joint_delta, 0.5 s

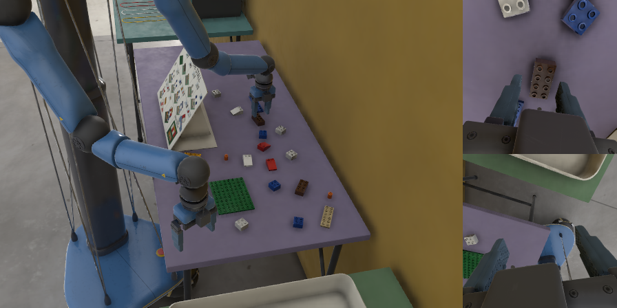R joints -18 29 73 0 -102 18, 582 -55 1001, 0 0 -100, 0 -100 0, 94. L joints 86 20 52 0 -73 -104, 111 665 813, 0 -1 -100, -30 -95 1, 49. Torso joints 832. Base. Camera 1223 -549 1969, -55 53 -65, 66 75 4

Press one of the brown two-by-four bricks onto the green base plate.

L504503478499522496500 B500500500
